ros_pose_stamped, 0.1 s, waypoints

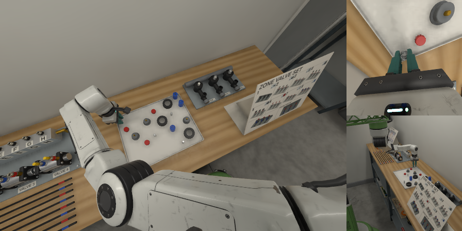R 812 322 44, 0 0 -100, -94 34 0, 18. Base. Head -28 68. Camera 492 168 629, 33 -18 -93, -47 -88 0
pose: {position: {x: 0.8120, y: 0.3223, z: 0.0441}, orientation: {x: -0.576, y: 0.818, z: 0.002, w: 0.001}}
gripper: {position: 0.0185}
base: {forward: 0.0000, left: 0.0000, turn_left: 0.000}
head: {pan: -0.490, tilt: 1.187}

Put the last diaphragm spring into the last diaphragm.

pose: {position: {x: 0.8115, y: 0.3053, z: 0.0803}, orientation: {x: -0.572, y: 0.820, z: 0.001, w: 0.001}}
gripper: {position: 0.0000}
base: {forward: 0.0000, left: 0.0001, turn_left: 0.000}
head: {pan: -0.490, tilt: 1.185}
